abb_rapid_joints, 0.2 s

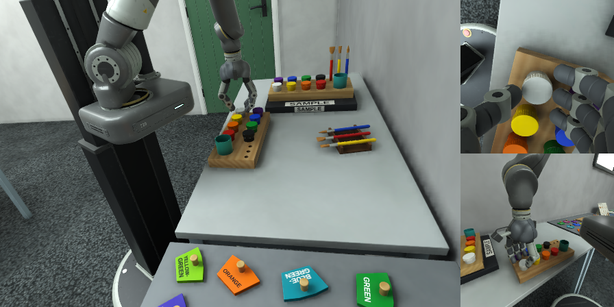R joints -40 35 47 129 -57 41 71, 117 407 85, 0 0 -100, 76 65 0, 36, tips 0 -30 176, 30 27 178, 0 29 178, -30 28 178. Torso joints 778. Base. Camera 827 -374 530, -61 59 -53, 75 65 -14
MoveAbsJ [-40.1,34.8,47.3,128.6,-56.8,41.0,71.1], vmax, fine, tool0;
g_MoveTo 36.1;
Set_thumb [0.0,-30.5,176.1];
Set_index [30.3,27.2,178.4];
Set_middle [0.0,28.9,178.1];
Set_ring [-30.3,27.8,178.3];
Set_torso [778.1];
Set_base [0.0,0.0,0.0];

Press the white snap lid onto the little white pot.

MoveAbsJ [-38.5,34.3,49.3,128.2,-56.3,42.8,69.7], vmax, fine, tool0;
g_MoveTo 27.1;
Set_thumb [0.0,-25.1,176.1];
Set_index [30.3,21.8,178.4];
Set_middle [0.0,24.0,178.1];
Set_ring [-30.3,22.9,178.3];
